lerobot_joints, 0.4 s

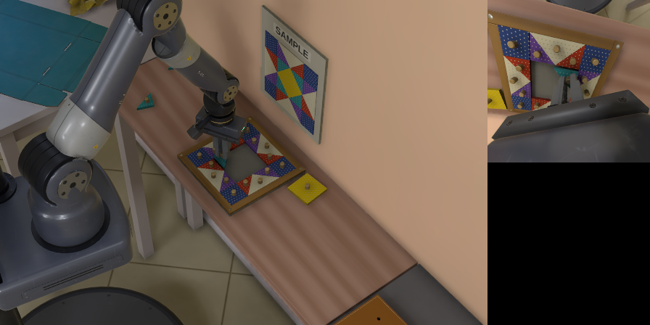R joints -16 50 98 0 32 -23, 458 113 41, 0 0 -100, -63 78 0, 9. Torso joints 532. Base. Camera -40 -1082 1496, 28 59 -76, 90 -43 -1
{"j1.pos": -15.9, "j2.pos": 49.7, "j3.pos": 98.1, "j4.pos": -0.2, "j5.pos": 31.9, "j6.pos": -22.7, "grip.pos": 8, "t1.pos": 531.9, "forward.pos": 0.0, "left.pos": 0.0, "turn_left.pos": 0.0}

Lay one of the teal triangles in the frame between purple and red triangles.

{"j1.pos": -15.9, "j2.pos": 51.4, "j3.pos": 97.9, "j4.pos": -0.2, "j5.pos": 30.3, "j6.pos": -22.6, "grip.pos": 0, "t1.pos": 532.0, "forward.pos": 0.0, "left.pos": 0.0, "turn_left.pos": 0.0}
